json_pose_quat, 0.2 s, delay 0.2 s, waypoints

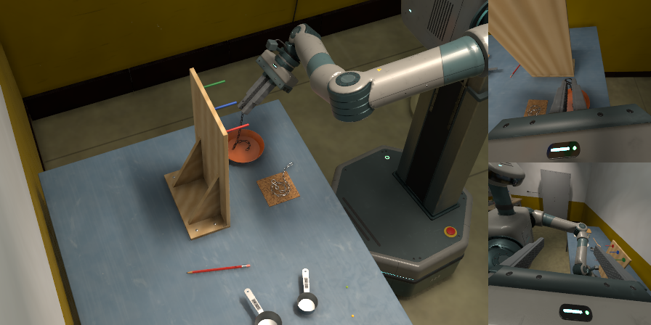R 295 -286 1458, 21 93 -29, 97 -22 -3, 128. L 611 -148 997, 76 3 -65, 5 -100 0, 11. Camera 1243 996 2472, -29 -53 -80, -88 48 0
{"right": {"position": [0.295, -0.286, 1.458], "rotation": [0.381, -0.634, -0.493, -0.459], "gripper": 0.128}, "left": {"position": [0.611, -0.148, 0.997], "rotation": [0.009, -0.909, -0.021, -0.416], "gripper": 0.011}}

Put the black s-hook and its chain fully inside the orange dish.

{"right": {"position": [0.295, -0.287, 1.458], "rotation": [0.380, -0.633, -0.493, -0.459]}, "left": {"position": [0.609, -0.149, 0.897], "rotation": [0.003, -0.911, -0.018, -0.412], "gripper": 0.009}}
